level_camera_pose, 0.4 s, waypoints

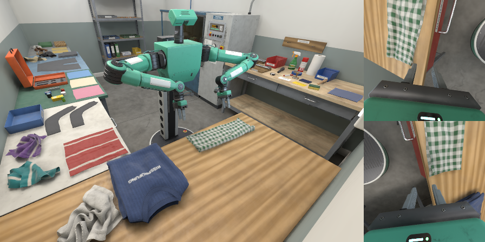R 18 617 910, 17 94 -30, 48 -34 -80, 41. L 370 644 1126, 26 88 -39, -48 47 74, 41. Base. Camera 1555, 2 58 82, 100 -3 0
R505654477517594470548466420041 L592661532526588461452547574041 B500500500

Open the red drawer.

L562684523540573444458569560041
